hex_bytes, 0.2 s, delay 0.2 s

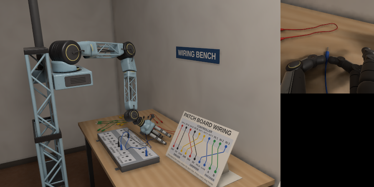R 107 755 1711, 71 68 19, 39 -16 -91, 5, tips 0 -16 157, 30 111 168, 0 12 158, -30 116 164. Base. Camera 765, -1 24 97, 100 5 0

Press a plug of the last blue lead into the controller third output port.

8AB82075E800800800FFF8008008008007C28258007F48008007C1826800800800
